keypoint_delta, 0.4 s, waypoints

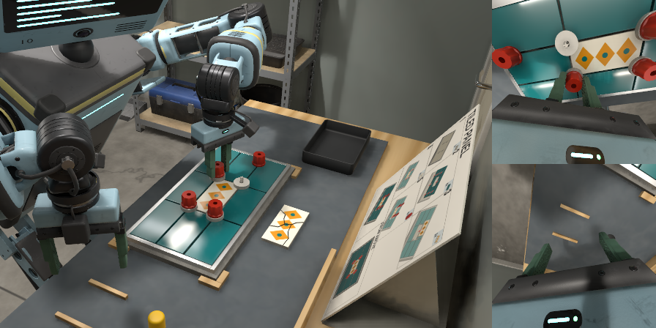R -221 543 532, 1 100 0, 99 -1 16, 90. L -40 605 888, 0 100 0, -76 0 -65, 30. Base. Camera 666, 2 55 83, 100 -4 0

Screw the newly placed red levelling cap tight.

R500499501499500499499501499 L501500503518500536483500465 B500501500
